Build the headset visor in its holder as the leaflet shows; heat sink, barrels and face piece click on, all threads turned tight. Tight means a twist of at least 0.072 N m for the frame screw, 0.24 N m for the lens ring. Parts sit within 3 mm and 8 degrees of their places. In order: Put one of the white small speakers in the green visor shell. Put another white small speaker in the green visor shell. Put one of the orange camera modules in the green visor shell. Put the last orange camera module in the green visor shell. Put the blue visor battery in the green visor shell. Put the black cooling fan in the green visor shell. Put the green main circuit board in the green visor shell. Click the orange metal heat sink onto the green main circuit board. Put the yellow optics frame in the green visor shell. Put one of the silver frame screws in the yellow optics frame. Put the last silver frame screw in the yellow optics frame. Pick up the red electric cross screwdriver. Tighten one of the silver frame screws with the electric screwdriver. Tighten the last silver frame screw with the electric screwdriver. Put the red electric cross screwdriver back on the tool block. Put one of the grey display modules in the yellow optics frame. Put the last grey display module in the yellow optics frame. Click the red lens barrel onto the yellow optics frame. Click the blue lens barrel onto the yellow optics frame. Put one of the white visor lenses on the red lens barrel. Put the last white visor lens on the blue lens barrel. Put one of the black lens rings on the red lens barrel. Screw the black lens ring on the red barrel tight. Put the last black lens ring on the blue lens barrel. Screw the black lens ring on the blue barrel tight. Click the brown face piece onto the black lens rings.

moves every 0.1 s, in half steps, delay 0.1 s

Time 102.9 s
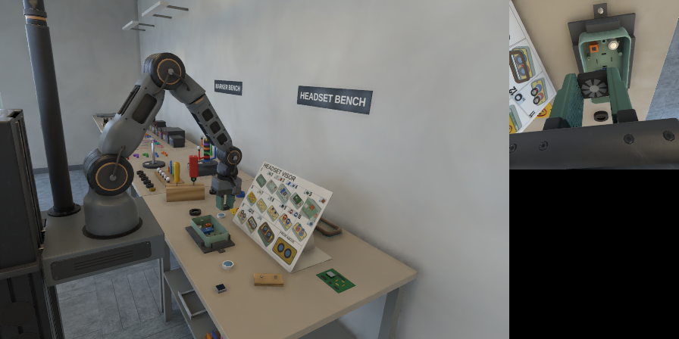C517 R475619502494600501416495445029e438502471

R457568536503506501500
R472570524
R485564516501502502500
R494558507
R499554503
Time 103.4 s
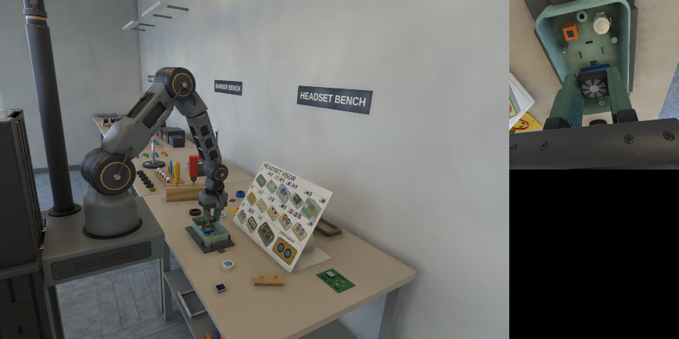C517 R466638510492600502414495449029e444512483

R500548500
R500540500
R500524500
hold
hold
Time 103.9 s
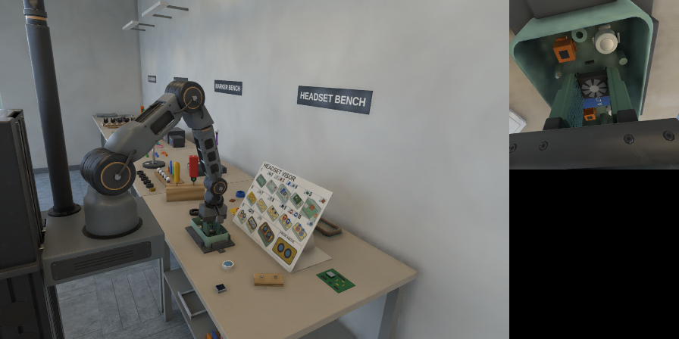C517 R466648510492600502414495449029e448519487

hold
hold
R500506500
R500514500
R500514500
R500508500
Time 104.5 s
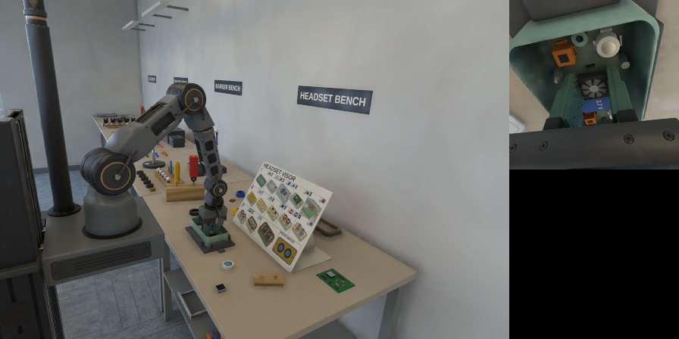C517 R466650510492600502414495449029e449520488

R502504499
R504502498501498497500
R502504499498500492500
R500504500498500490500
R498502501498500490500
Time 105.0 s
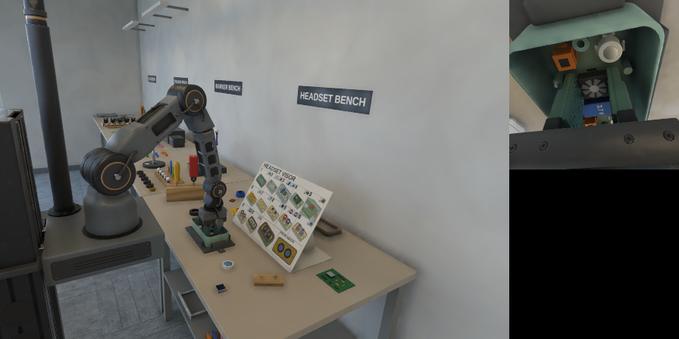C517 R466651510497600502414498448029e448521489

R498502501497500493500
R500502500498500496500
hold
hold
R500502500500500500510
R500502500500500500503
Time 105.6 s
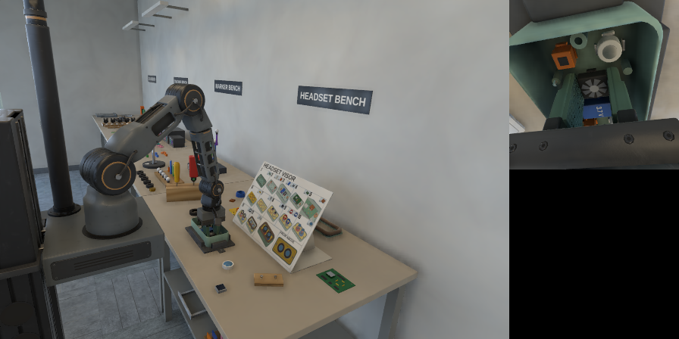C517 R466651510500600500414501448029e447521490

hold
hold
hold
hold
hold
R500468500
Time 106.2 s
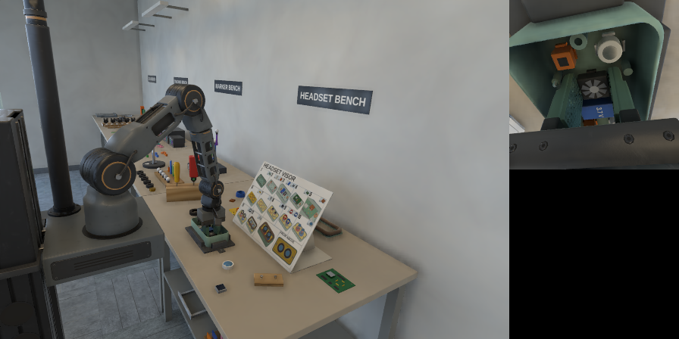C517 R466652510500600500414501448032e447521490

R500436500
R499428498
R499442498
R500466500
hold
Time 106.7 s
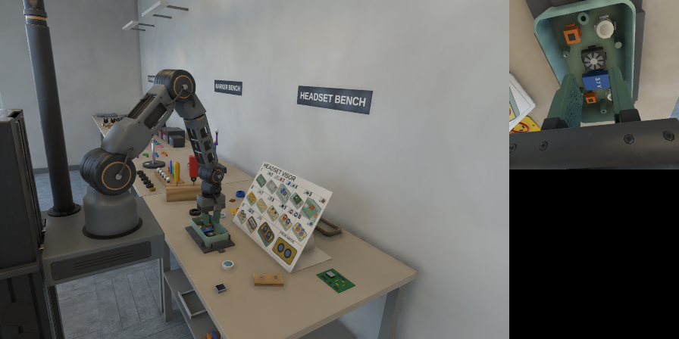C517 R466636510501600501414501448032e440510483

hold
hold
B501500500
B510500500
B524500500
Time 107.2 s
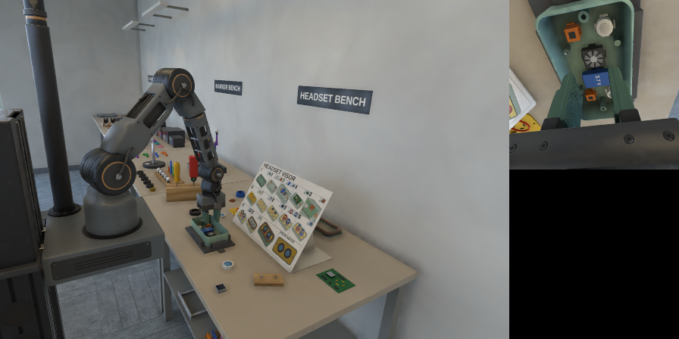C517 R467636510501600501414501448032e442510483

B535500499
B536500499
B526500499
hold
hold
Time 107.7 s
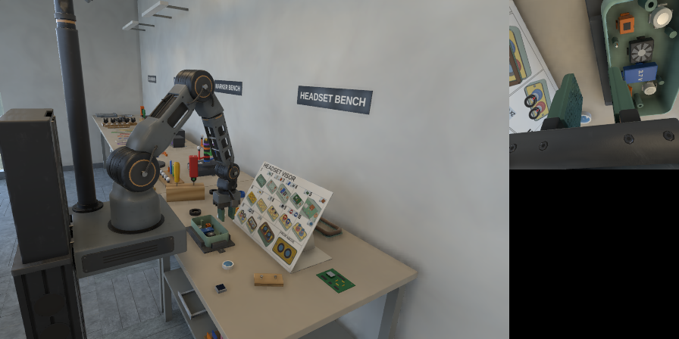C517 R480637518500600500414500449032e454510491

R500474491500498500506 B500500500
R510454480500492500500
R529460444500478500500
R542474410500464500500
R549482397500460500500
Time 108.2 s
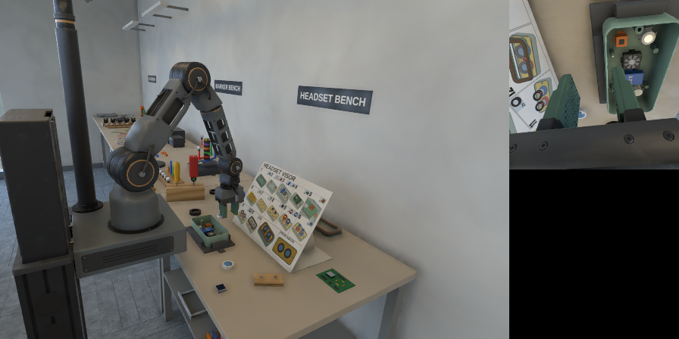C517 R485628506500600501423501436038e453504480

R553484396500458500500
R553484396497456499500
R555482397497456499500
R564482401498456501500
R575480410500454500500
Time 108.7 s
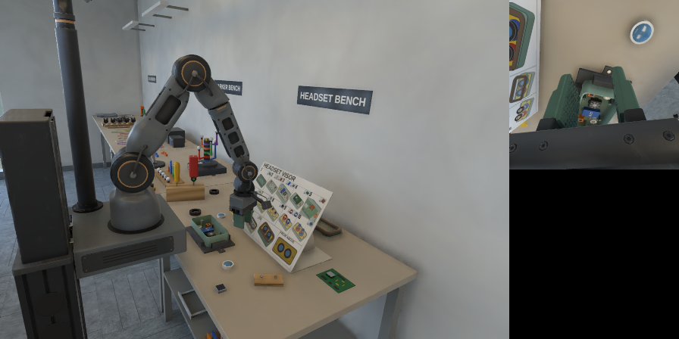C517 R501623478500600501455501410038e458501464

R587480422499452498500
R596480433499450498500
R606480448497452499500
R612482461497454499500
R616482474499454498500
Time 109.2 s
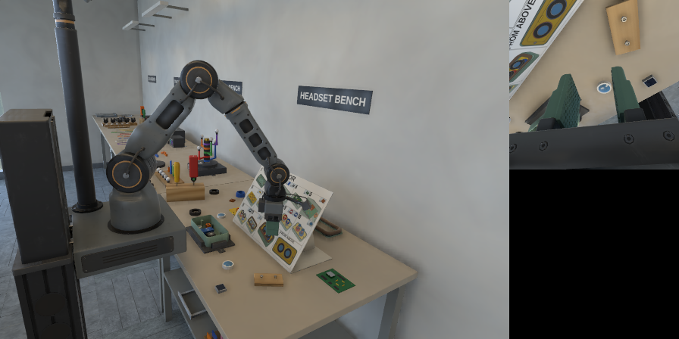C517 R528618461501600501500501400038e468507456

R617482485500456500500
R619482490500458500500
R618484493499458498500
R610498495499460498500
R600516497499464498500
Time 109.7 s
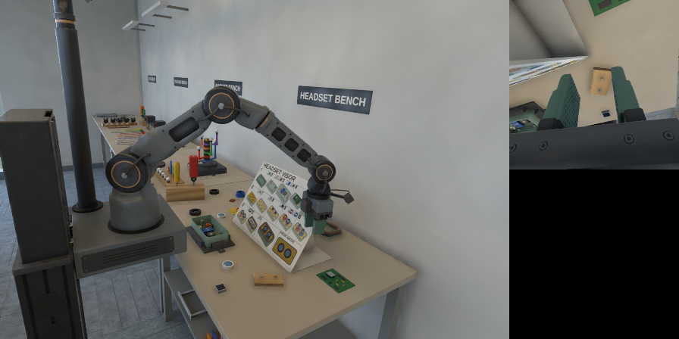C517 R559614458500600501540501408038e483525455

R572542499499476498500
R544560499501486497500
R522566501
R509566500500498500500
R501562502
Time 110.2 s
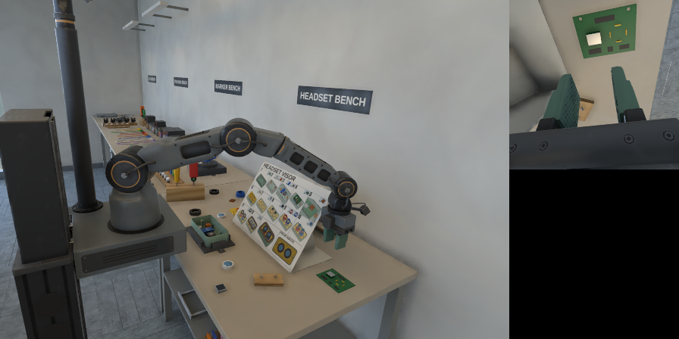C517 R571629458500600501552501414038e493544455

R499562503
R501556502
R500546500
R500524500
R500508500
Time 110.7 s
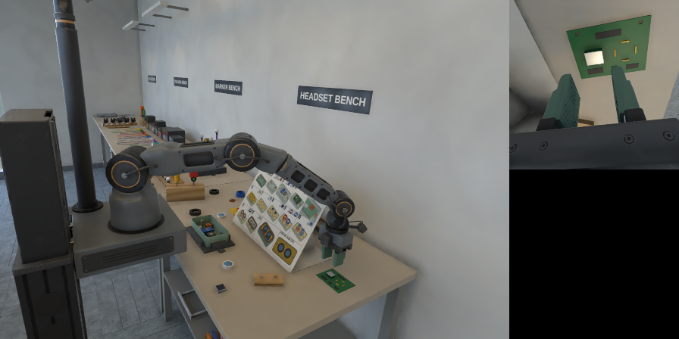C517 R570642458500600501552501414038e495553455

R500500500
hold
hold
R500518500
R503538501
R503546501
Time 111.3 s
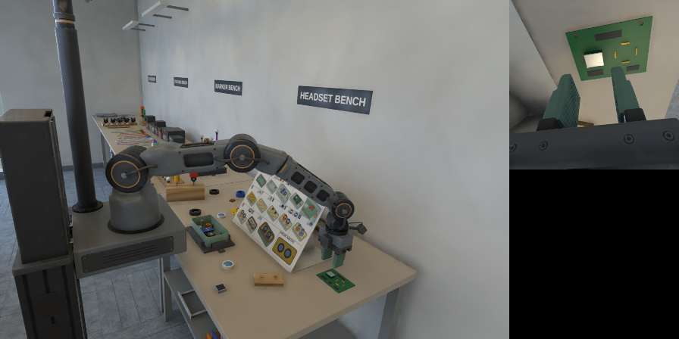C517 R570645458500600501551501414038e495556455

R503540501
R500534500
R500530500
R500518500
hold
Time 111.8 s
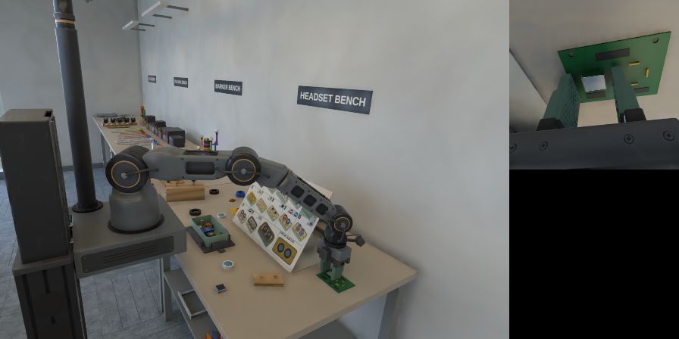C517 R571655458500600501551500414038e496564455

hold
R500500500500500500479
hold
hold
hold
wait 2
